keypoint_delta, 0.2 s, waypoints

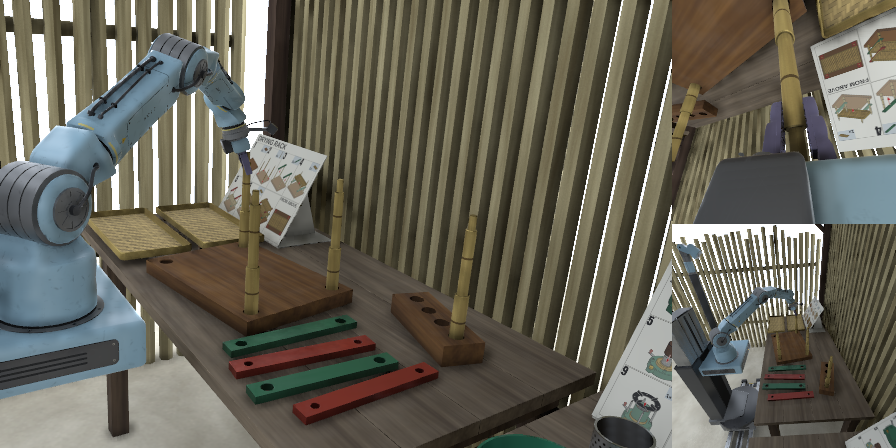R -206 322 1548, 31 94 11, -36 1 93, 19. Base. Camera 1308, 2 28 96, 100 -8 0

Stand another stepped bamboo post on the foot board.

R501504501505500486495501512 B500500500
